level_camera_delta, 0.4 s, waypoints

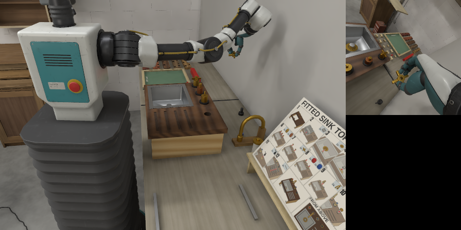R 313 394 1215, -1 100 8, -57 -7 82, 21, tips 15 29 124, 23 64 125, 6 66 125, -10 43 56, -22 42 51. Base. Camera 786, 0 54 84, 100 -1 0

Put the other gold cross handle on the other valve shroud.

R501499500500500500485t501515496i499493498m500492497r500499500l500500500 B466497494
